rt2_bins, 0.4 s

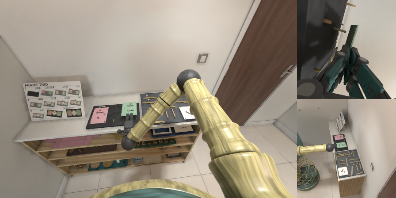R 719 45 77, 99 -4 -10, 10 0 100, 2. Base. Head -9 40. Camera 134 -13 730, 75 -11 -65, -15 -99 0

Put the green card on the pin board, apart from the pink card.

0 128 129 124 128 128 128 255 128 128 128 128 128
